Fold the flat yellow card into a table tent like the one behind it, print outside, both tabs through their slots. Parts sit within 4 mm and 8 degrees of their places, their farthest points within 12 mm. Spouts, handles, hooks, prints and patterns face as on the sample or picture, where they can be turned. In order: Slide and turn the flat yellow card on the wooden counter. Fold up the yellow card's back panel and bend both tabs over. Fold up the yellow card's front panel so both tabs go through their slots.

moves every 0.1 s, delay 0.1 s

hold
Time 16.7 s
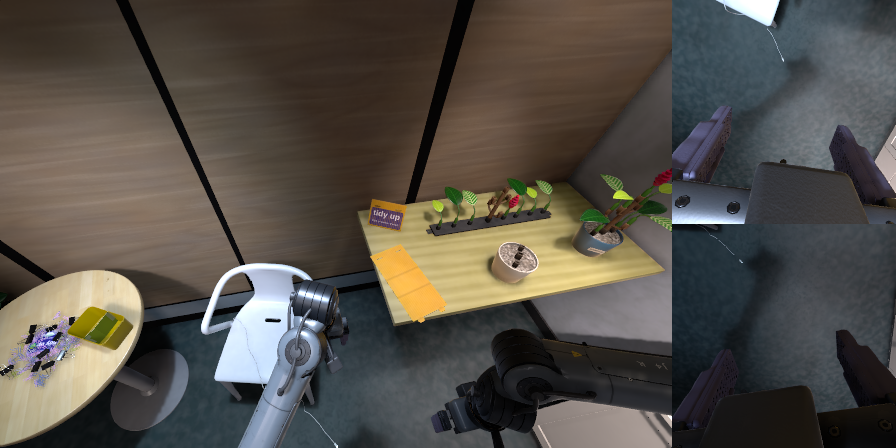C548 R562681270500600500598500518094e630587260 L488670306500600500598500518094e453645228

hold
Le494499504
Le490498506
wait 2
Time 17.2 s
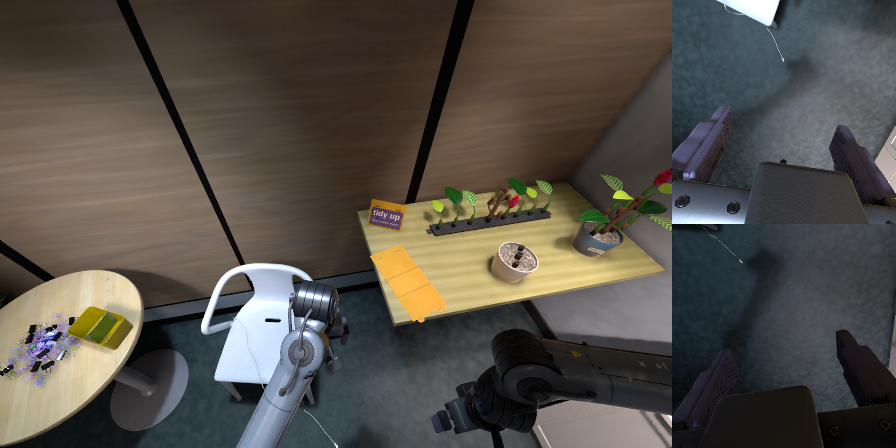C548 R562681270500600500598500518094e630587260 L488670306500600500598500518094e451644229

Le497499502
hold
hold
hold
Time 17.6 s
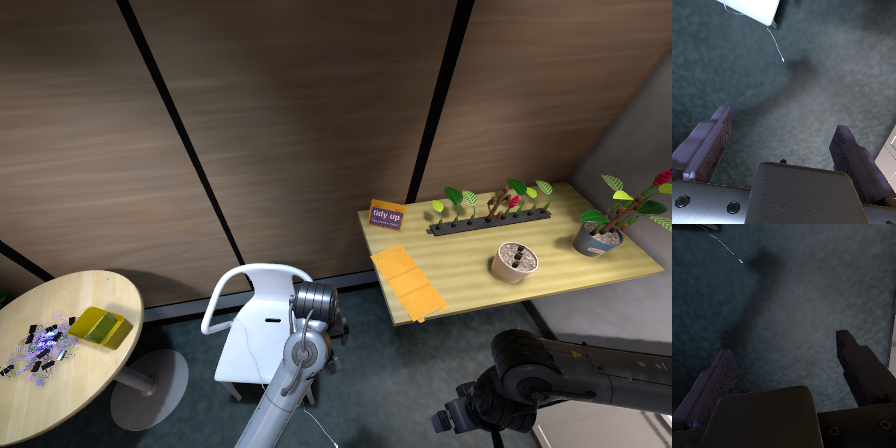C548 R562681270500600500598500518094e630587260 L488670306500600500598500518094e450644230

hold
B499497502
B498490505
B497482508
B496474512
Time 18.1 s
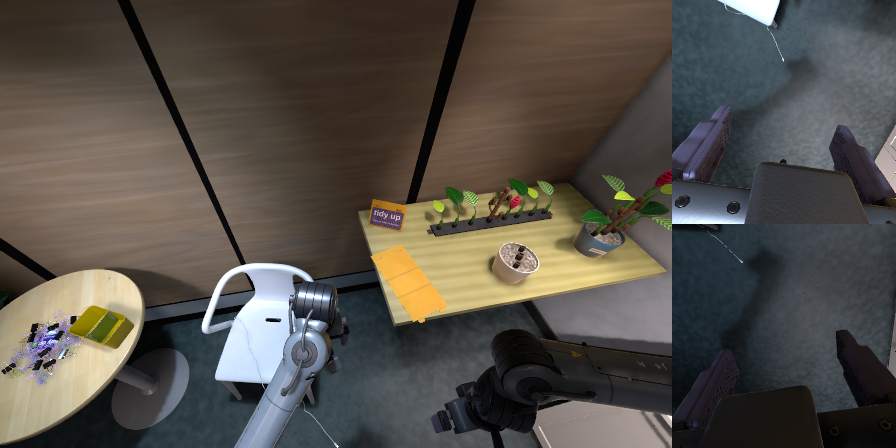C548 R562681270500600500598500518094e631587261 L488670306500600500598500518094e450644230

B494466516
B493459520
B492453523
B491448525
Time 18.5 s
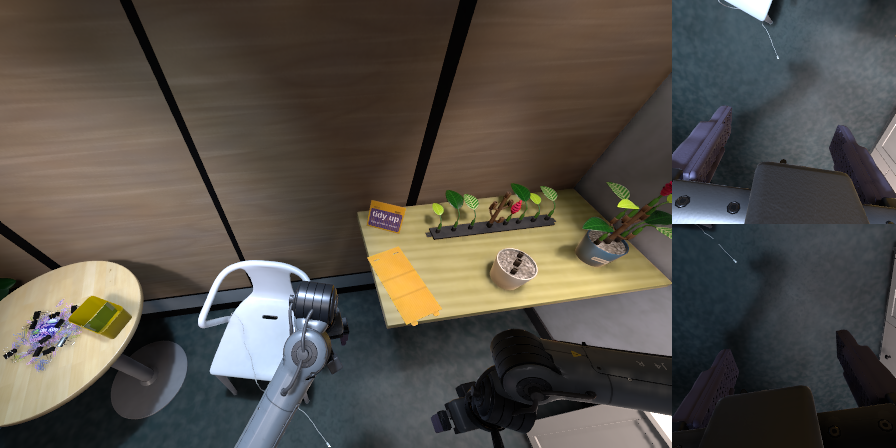C548 R562681270500600500598500518094e630587261 L488670306500600500598500518094e450644230

B490443527
B490439530
B490436532
B490434532
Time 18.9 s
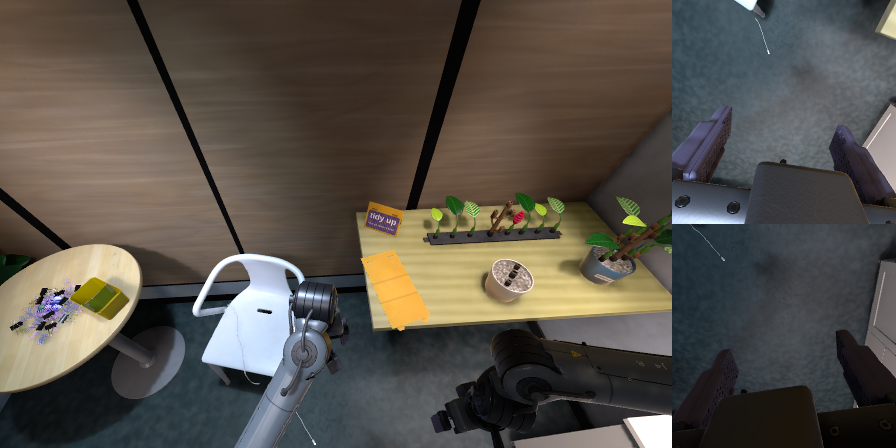C548 R562681270500600500598500518094e630587261 L488670306500600500598500518094e450644230

B489432532
B489432533
B489433533
B490435531
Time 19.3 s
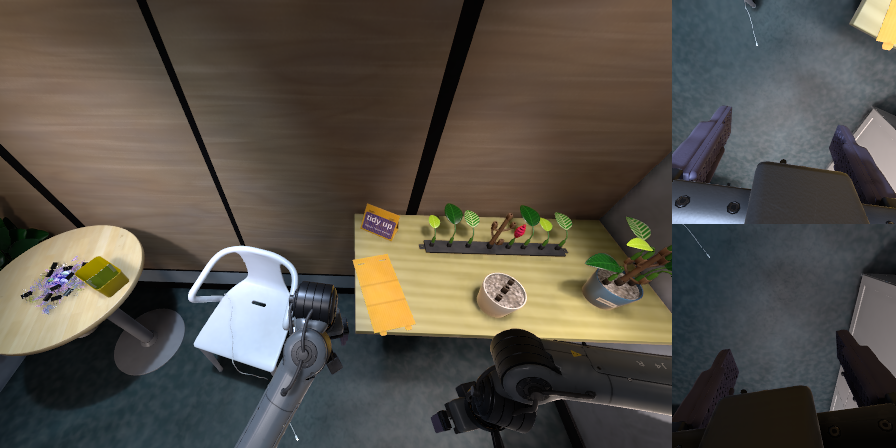C548 R562681270500600500598500518094e630587261 L488670306500600500598500518094e450644230

B490438530
B491441528
B491446526
B492452524
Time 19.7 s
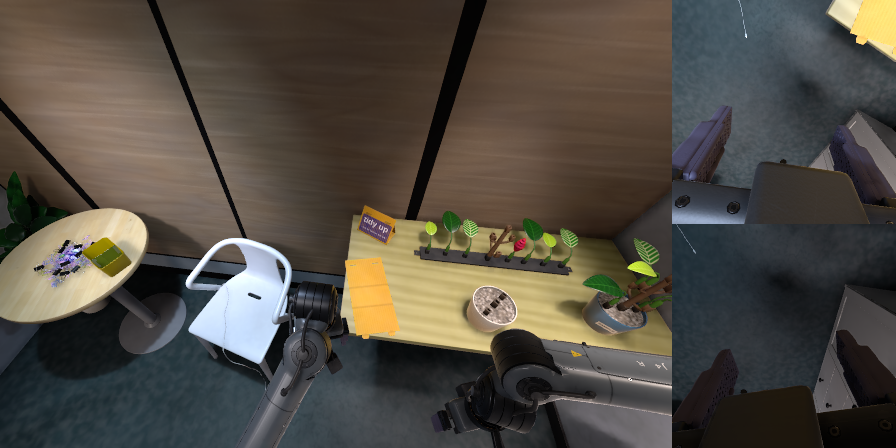C548 R562681270500600500598500518094e630587261 L488670306500600500598500518094e450644230

B493457521
B494463518
B495471514
B495480510
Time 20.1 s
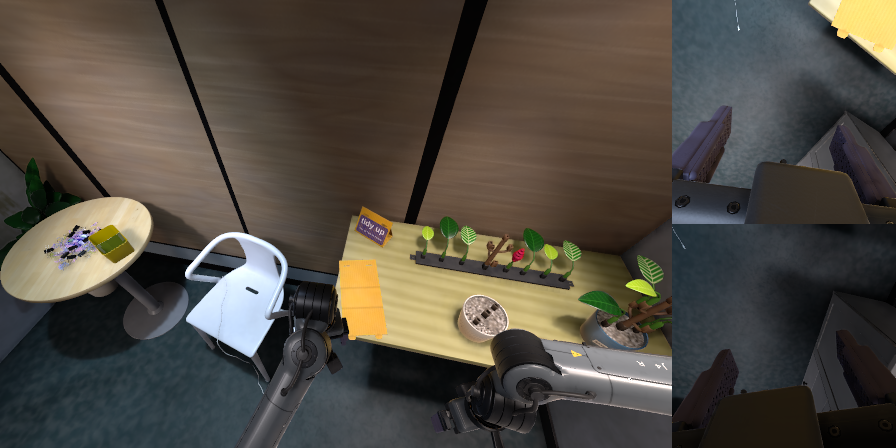C548 R563681270500600500598500518094e630587261 L488670306500600500598500518094e450644230

B495488506
hold
hold
hold
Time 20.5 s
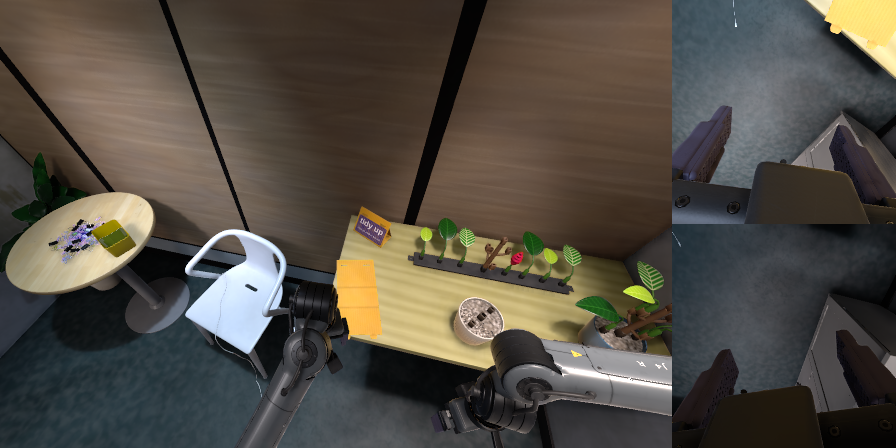C548 R563681270500600500598500518094e630587261 L488670306500600500598500518094e450644230

hold
hold
hold
hold
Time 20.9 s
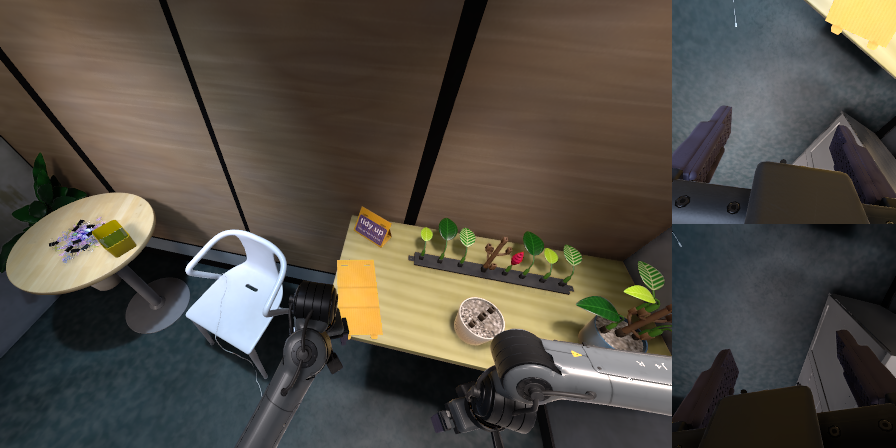C548 R562681270500600500598500518094e630587260 L488670306500600500598500518094e450644230

R494499509500496502500 L498500502500498500460
R488497519500492504500 L496499504501496500460
R482496529501489505500 L494499506503494500460
R476495536501486507500 L494499507504492499500
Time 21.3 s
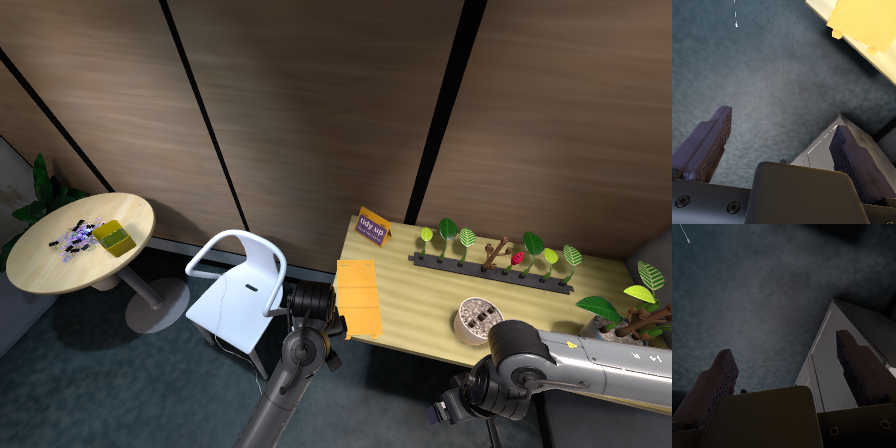C548 R559680275496600500596504527094e630587262 L487670307500600501597500522088e450644230

R474495539501484508500 L493499507505491499460
R474495541502484508500 L492499508506492499460
R474495540502484508500 L492499508506492499468
R474494540503484508500e485498516 L493499508507491498500
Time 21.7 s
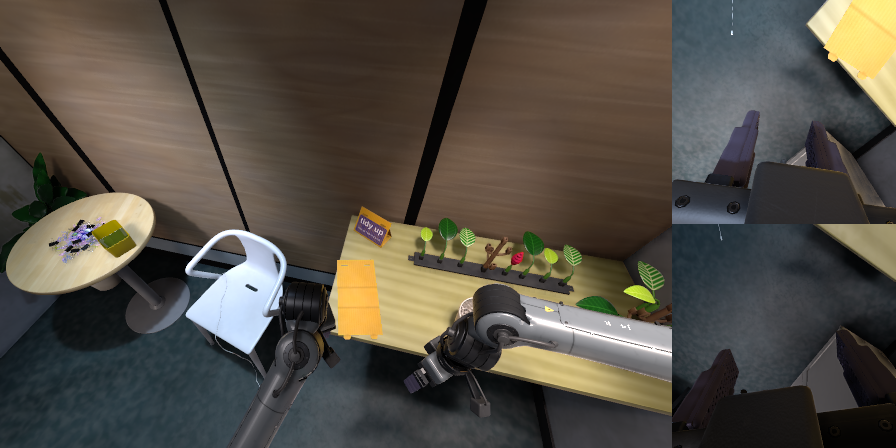C548 R547678293484599500586514549094e624587268 L484669310501600509594496535038e447645230

R475494540504484508500e485496516 L493499508509492498500
R475495539504484508500 L492499507509492498500
R474496539504485508500 L492499507510492497500
R474495540505485508500 L493499508511492496500
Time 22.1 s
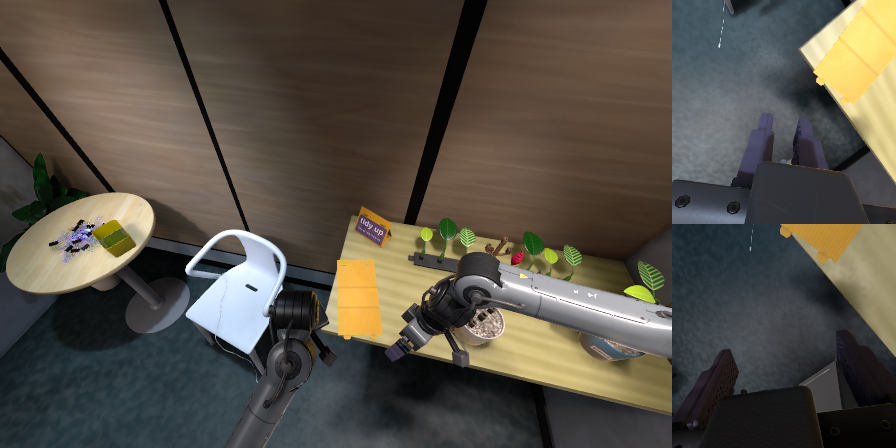C548 R536676311472596499569520569094e617587275 L480669314502597523588487545022e443646227

R475495539506485508500 L493499508511492496500
R475494539506485508500 L493499508511491496500
R474494540507485508500 L492499508512492496500
R474495540507485508500 L493499508513493495500
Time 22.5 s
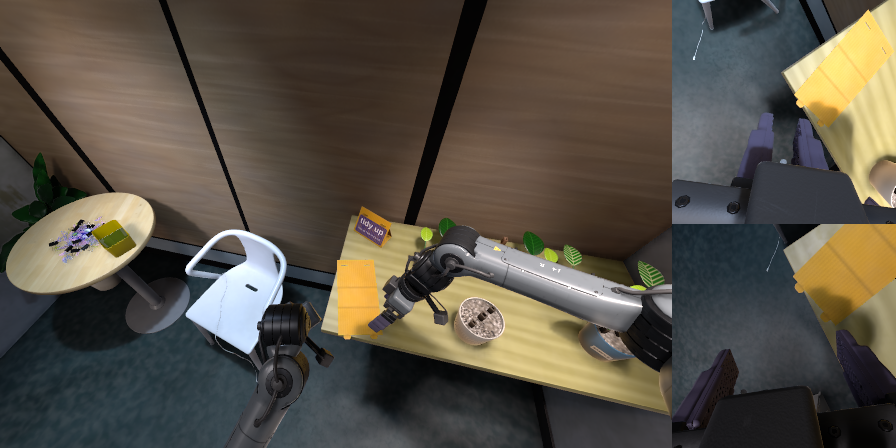C548 R525673329461592499548521585094e607588282 L477668318504592539580473553022e440649222

R475496539507486508500e470497516 L493499507514493494500
R475495539508486508500 L493499508514492494500
R475494540509486508500 L493499508514493494500
R475495540509487508500 L493499508515494494500
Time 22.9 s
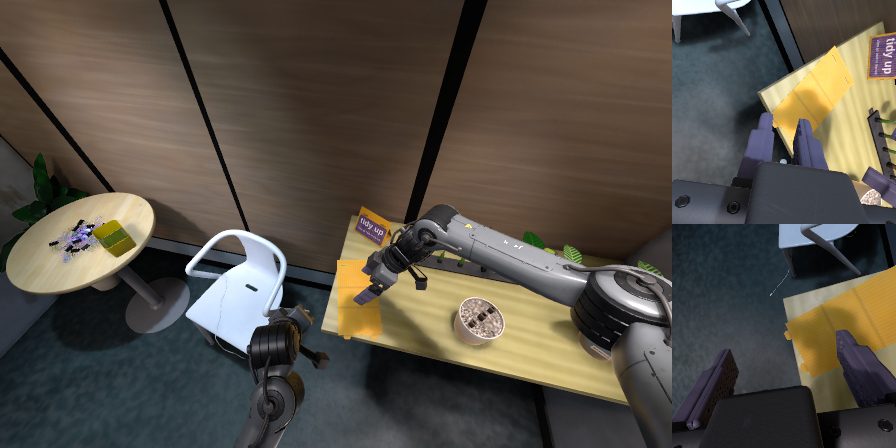C548 R513671347449586499525515596094e593587290 L474668321507581558571455554022e442652212

R474496540509487508500 L492500507515493493500
R475496538509488508500 L492499507515494493500
R480496532508490506500 L493499506513495494500
R487497523506493504500 L496499503510497495500
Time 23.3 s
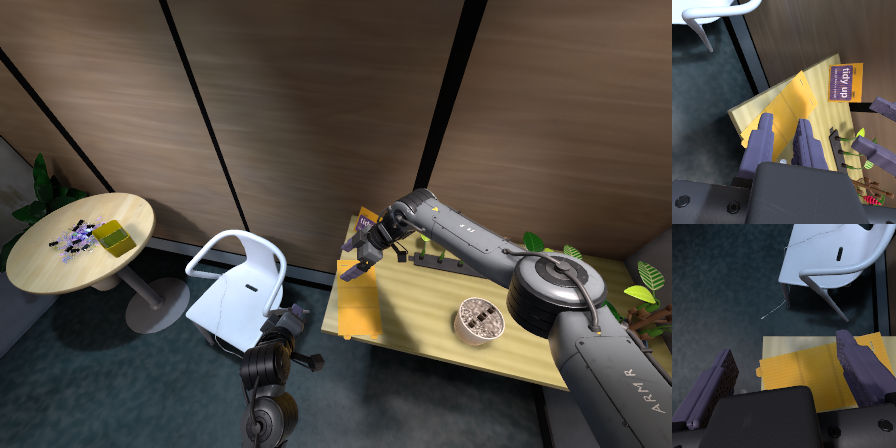C548 R502669363439579499504504600094e571587295 L470667325508565575560437548022e454653198

R494498513 L498499502
R499500505501500501500 L500500501
hold
hold
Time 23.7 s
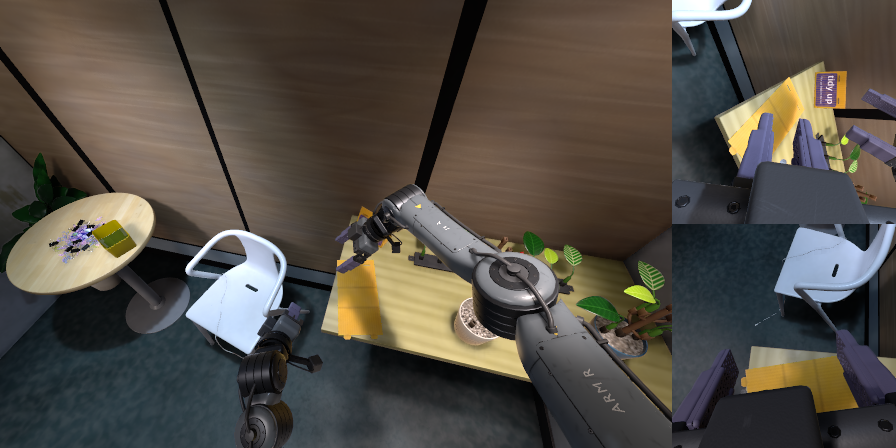C548 R500668368437578499499500600094e558588295 L470667325509560580557432545022e458653194

hold
R500503500e504501500 L500503500
R500507500e504506500 L500507500e500507499
R501512500e501511500 L500512499e500513499
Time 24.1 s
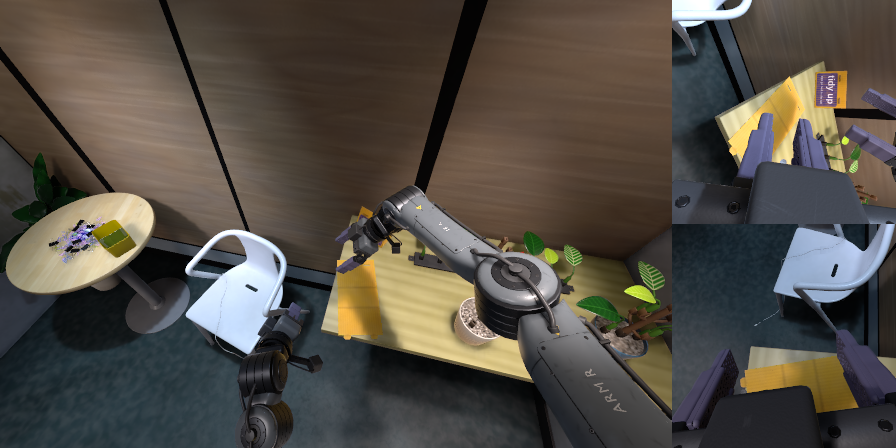C548 R500669368437578499499500600094e559587295 L470667325509560580557432545022e458653194

R500516500e500516500 L500516500e499517500
R500519500e499519500 L500520500e500519500
R500524500e497522499 L500523500e500520499
R500525500e497523499 L500524500e500520498
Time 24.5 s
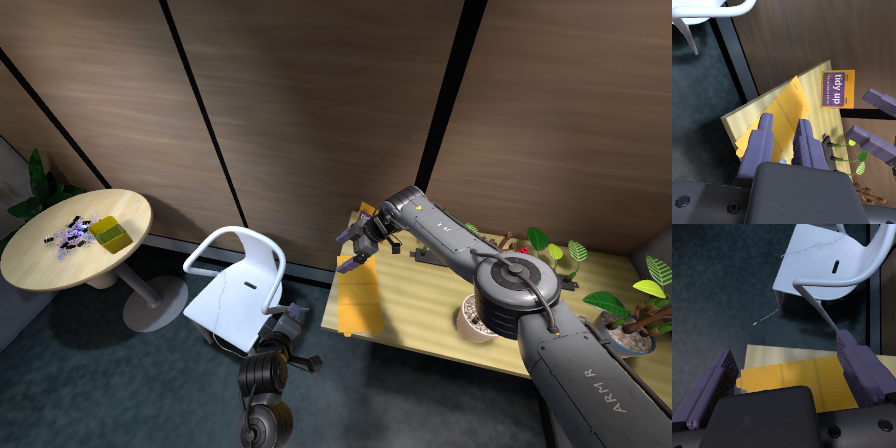C548 R500669368437578500499500600094e559587295 L470668325509560579557432545022e457652194

R500522500e499521500 L500522500e500520499
R500519500e500519500 L500519500e500520499
R500519500e500519500 L500519500e500520499
R500520500e499520500 L500520500e500520499
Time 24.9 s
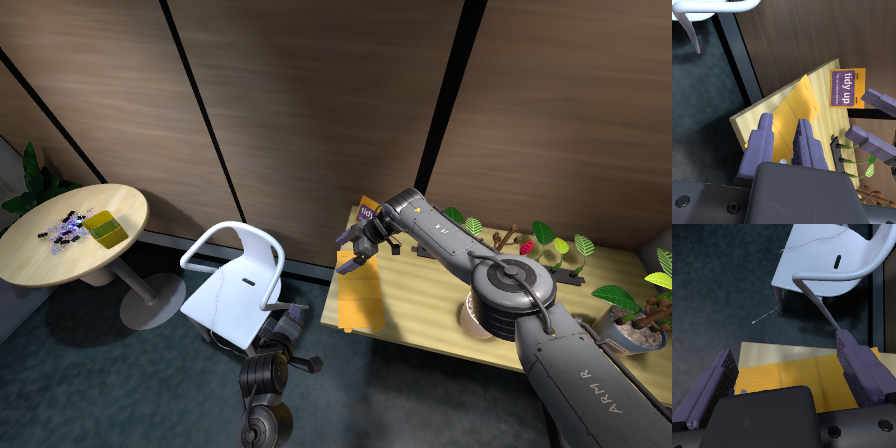C548 R500670368437578499499500600094e558588295 L470669325509560580557432545022e457652193

R500519500e500519500 L500520500e500520500
R500519500e500519500 L500520500e500520499
R500519501e500519500 L500519500e500520499
R500519500e501519500 L500519500e500520500
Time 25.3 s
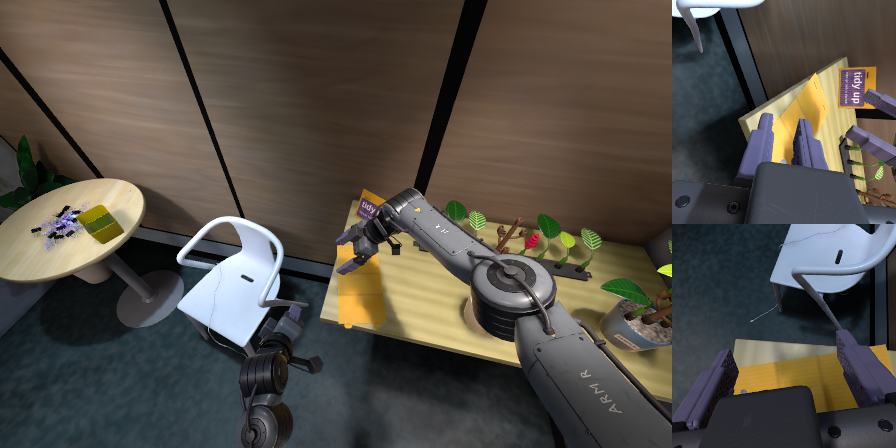C548 R500670368437578499499500600094e558588295 L470669325509560580557432545022e457652193

R500519500e500519500 L500519500e500520500
R500519500e500519500 L500519500e500520500
R499520500e500520500 L500520500e500520499
R500520500e500520500 L500521500e500520499
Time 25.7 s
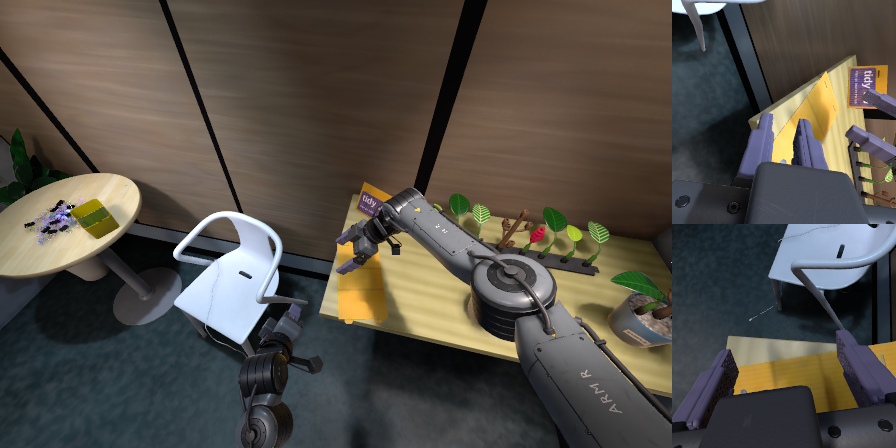C548 R500670368437578499499500600094e558588295 L470669325509560580557432545022e457652194

R500519500e500519500 L500519500e500520500
R500518500e501519500 L500518500e500520500
R500520500e500520500 L500519500e500520500
R500521500e499520500 L500521500e500520499
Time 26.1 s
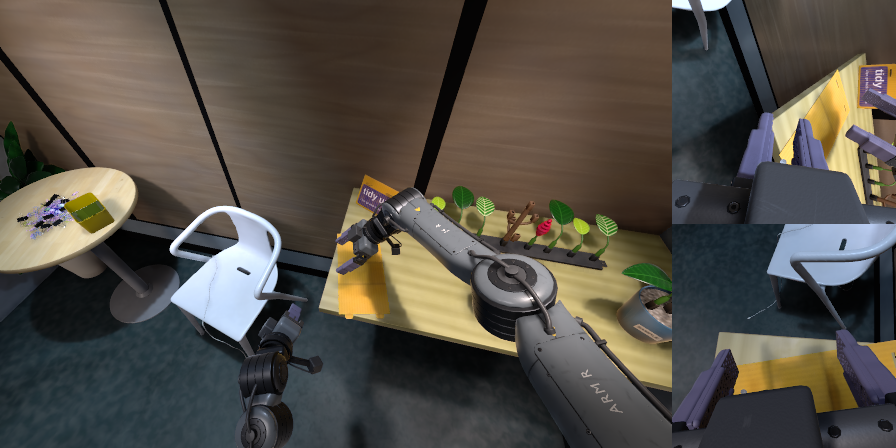C548 R500670368437578499499500600094e558587295 L470669325509560579557432545022e458652193

R500520500e500520500 L500520500e500520499
R500519500e501519500 L500519500e500520500
R500518500e501519500 L500518500e500520500
R500517500e501518500 L500518500e500520500
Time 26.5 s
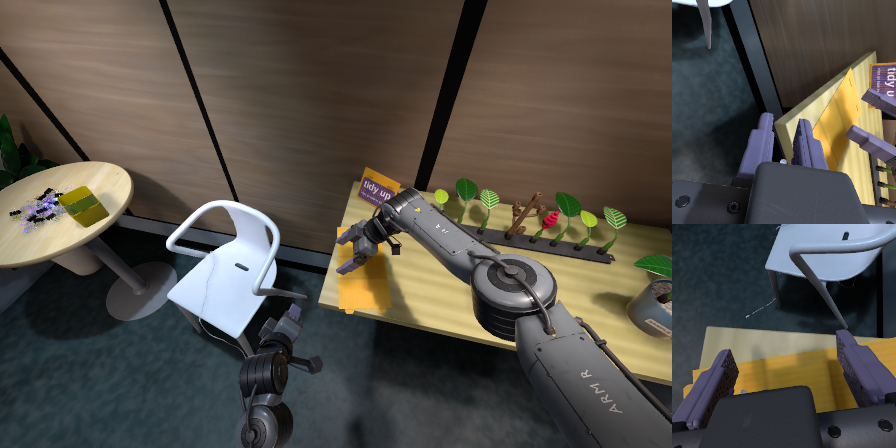C548 R500670368437578499499500600094e558588295 L470669325509560579557432545022e458652193

R500515501e503516501 L500515500e500520501
R500511500e503512501 L500510500e500516501
R500505500e502506500 L500505501e500508500
Re500501500 Le500501500
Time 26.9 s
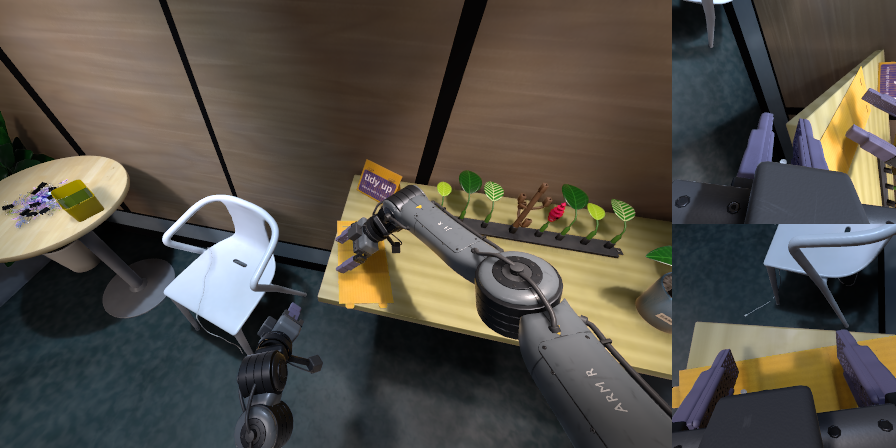C548 R499668368437578500499500600094e559587296 L470667325509560580557432545022e457653194

R501501500
hold
hold
hold
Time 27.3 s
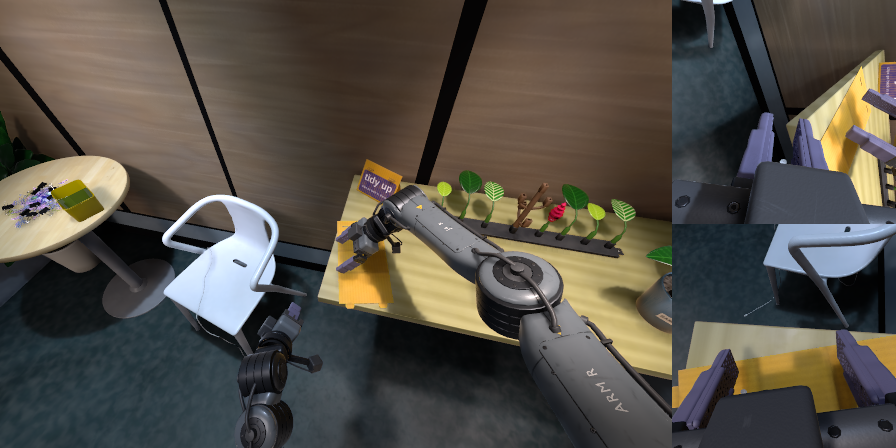C548 R500668368437578499499500600094e559587296 L470667325509560579557432545022e458653194

R497511502 L501501500502499499500
R494520503500499500500 L502502499503499497500
R494518500 L501503498503499496500e500501493
R497513500 L502503499504498496500e496501492
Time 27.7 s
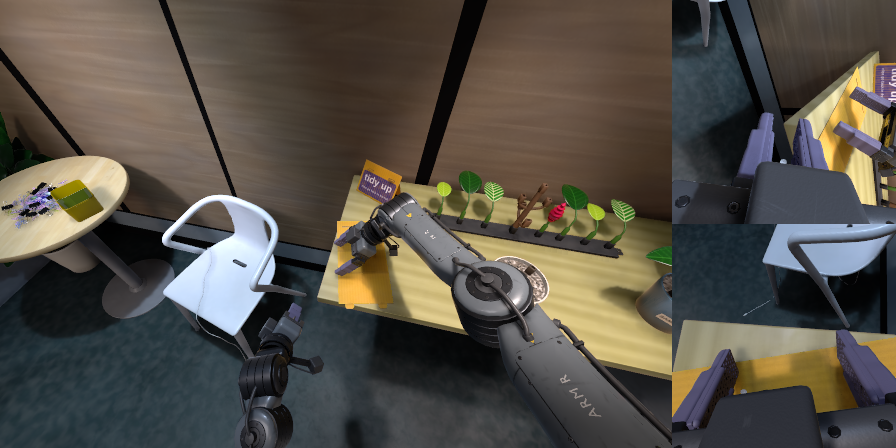C548 R498674369437578499498500600094e552591294 L470668325510558581555429544022e459653193

R501509502 L504503500506498495500e495501491
R501508500499501499500 L505504500506499495500e495501491
R502509499499505498500e507501501 L503505499505499495500e498501492
R504510499499509498500e520497504 L503504499505499495500
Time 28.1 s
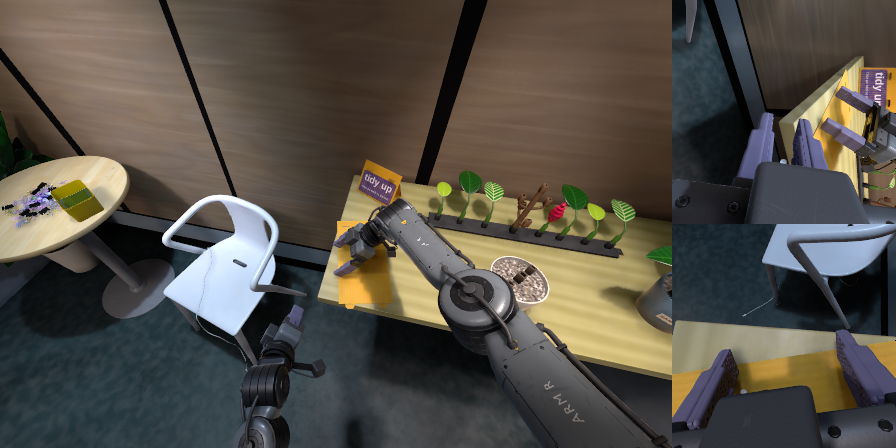C548 R498675370437577499499500600093e549594293 L472669325512550586549422539022e457653189

R507510499499514497500 L504503499505499495500
R510510499499518495500 L505503497505499495500
R512510498498519495500 L505504497505499494500
R513510498498520495500 L504504497505499494500
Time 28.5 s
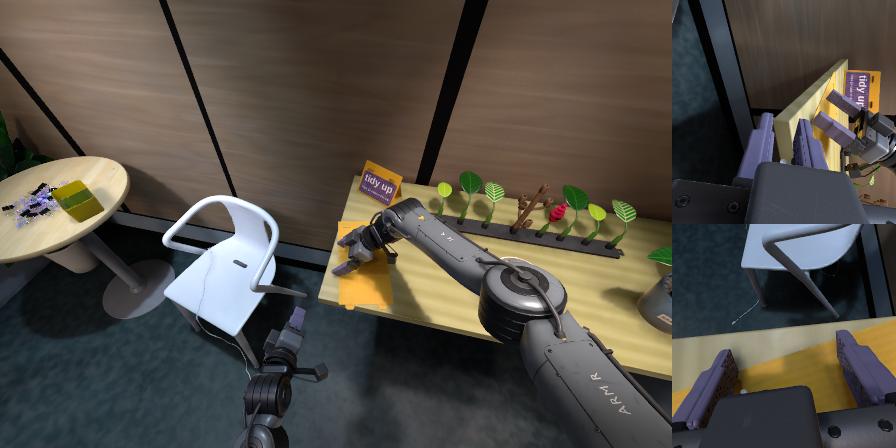C548 R499675371440579512520500598094e562593294 L474670325514542590541415533022e457653185

R514509498498521496500 L504504497505499495500
R515509497497521496500 L505504498505499495500
R515509496496520496500 L506504498505499494500
R514508495496520496500 L504504498504500494500
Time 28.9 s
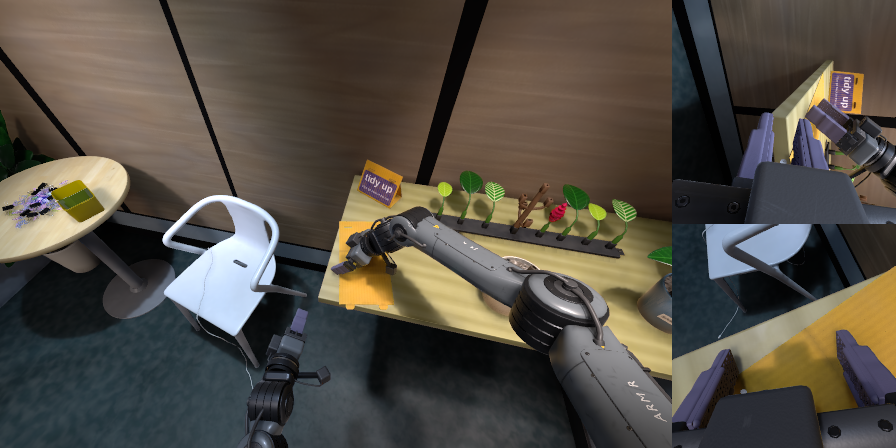C548 R502675372449581528547499588094e576596292 L475672325516534593533410527022e458653183

R514508494495521496500 L504504497504500495500
R513508494495520497500 L504505497505499495500
R512508493495520497500 L505504497505500494500
R512508493495520497500e500502499 L505504497505500494500
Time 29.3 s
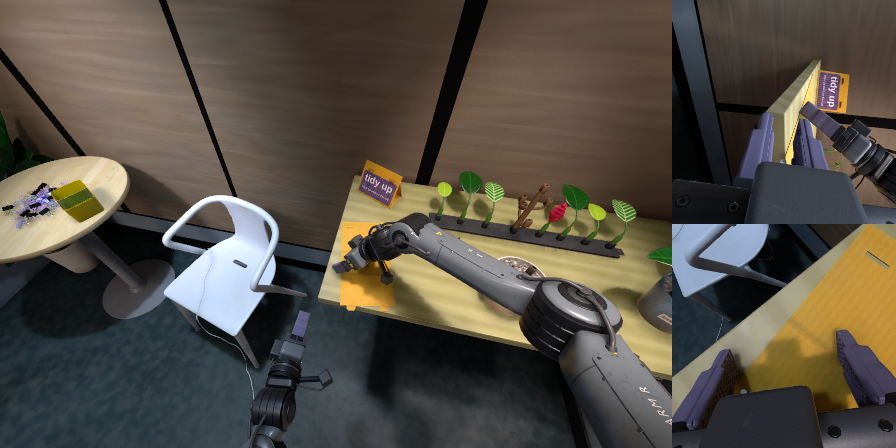C548 R506676371462584539571499571094e581598290 L476673324518525595525405520022e458653182

R510508492495520498500 L503504497504500495500
R511508491495520498500 L504504497504500495500
R511509491495520498500 L504505497505500494500
R510508490495520499500 L504504497505500494500
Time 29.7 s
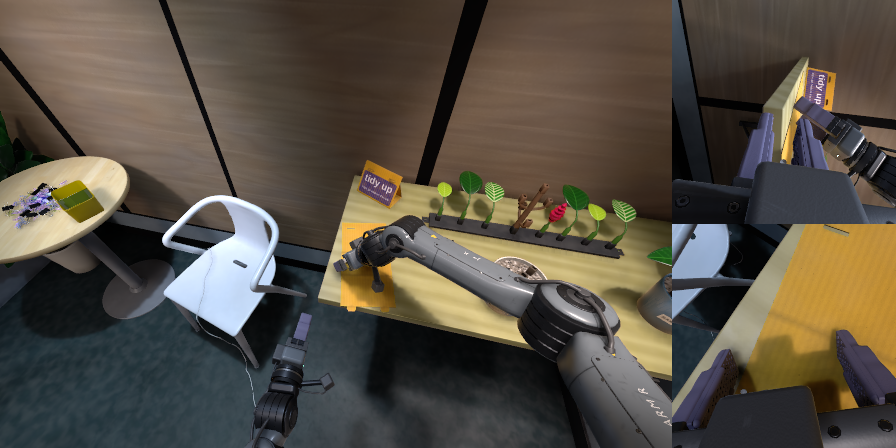C548 R509676370477586545588499547094e580599290 L478675324520517597517402514022e459653181

R509508489495520499500 L504504497504500494500
R509509489495520499500 L505504497504501494500
R508509489495519500500 L504504497505501495500
R507508488494519500500 L503505497505501495500
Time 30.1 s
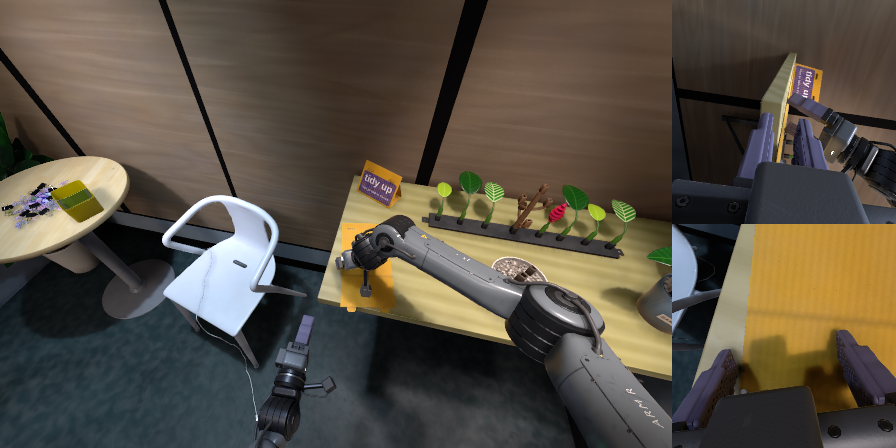C548 R512676368492588546598499519094e576601290 L480676324521508597508401506022e459653182

R507509487494520501500e485502501 L504505497504501494500
R506508488495520501500 L504504500504500495500
R506509487495520501500 L506503513502500497500
R506508487495519501500 L508501527e496502531
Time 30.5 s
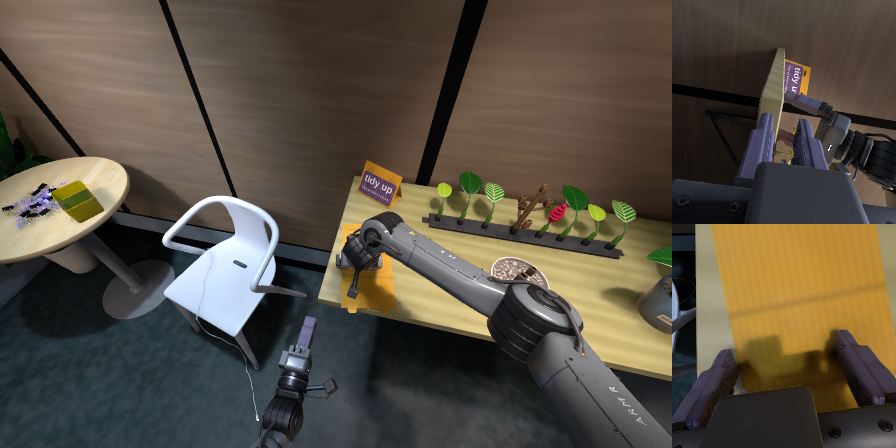C548 R513676365505591542600499491094e570601291 L481678325522500597500400500022e458653184

R505507489496516502500 L508500529e492502532
R504506491497512502500 L505501521500500500500
R504506492498507501500 L503502508
L502501500
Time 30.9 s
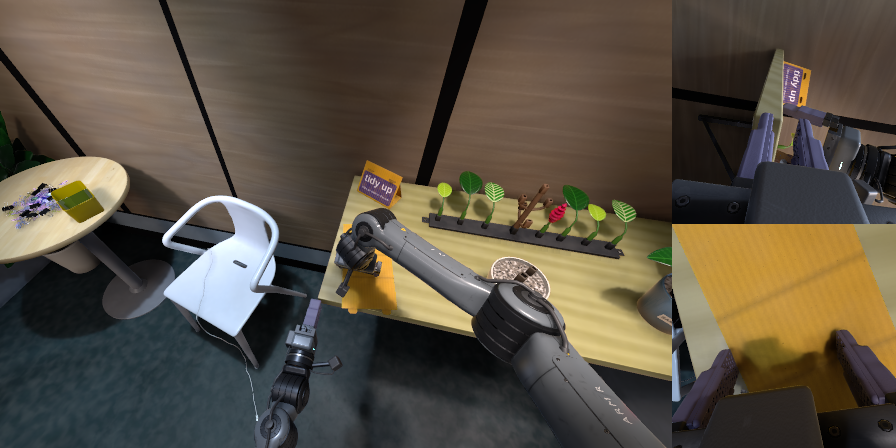C548 R514676363512592537596499471094e564602291 L484678337523499597500400499022e457653196

hold
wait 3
L500502497
hold
L500502497
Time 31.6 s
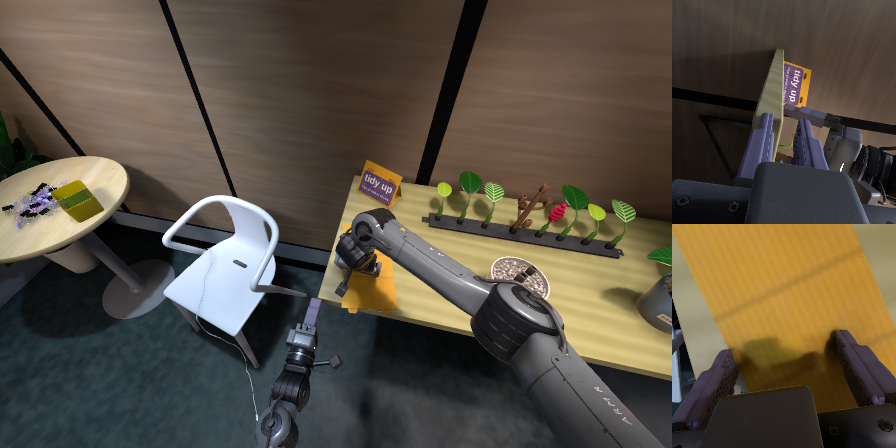C548 R514676362512592537596499470094e564602291 L484678337523499597500400499022e457653197

L501501497
hold
hold
Le493501501
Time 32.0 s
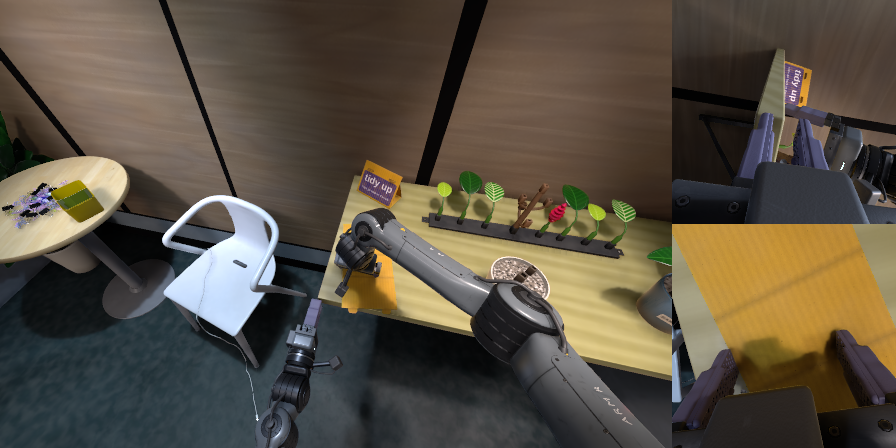C548 R514676362512592537596499470094e564602291 L484678336523499597500400499022e457653197

Le482503503
Le474503505
Le472502507
Le473501509
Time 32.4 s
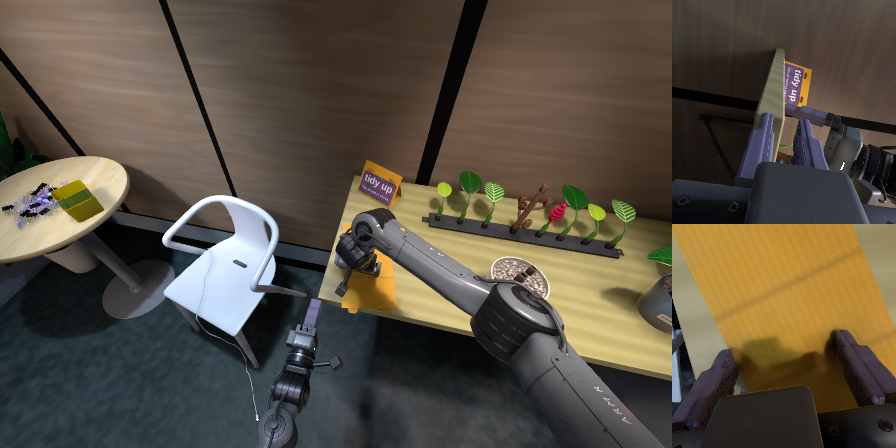C548 R514676362512592537596499470094e564602291 L484678336523499597500400499022e450654198

Le474500510
Le475498512
Le476497514
L500501499e477495516
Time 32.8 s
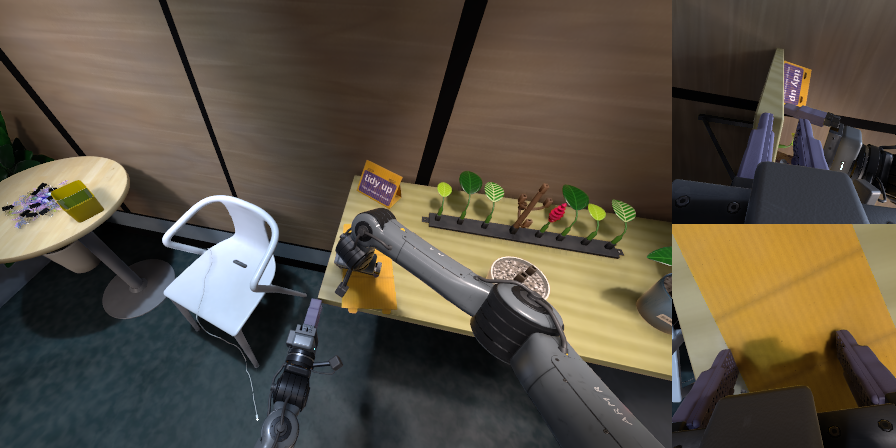C548 R514676362512592537596499470094e564602291 L484678336523499597500400499022e438654202

Le478494517
Le479493518
Le481493519
L501500498e483491519
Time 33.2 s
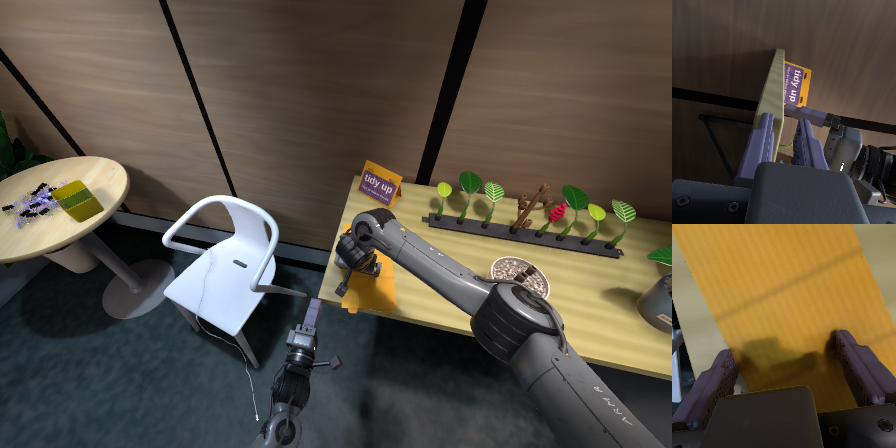C548 R514676362512592537596499470094e564602291 L484678336523499597500400500022e428651210

Le485490520
Le486489521
Le488488522
Le490488522
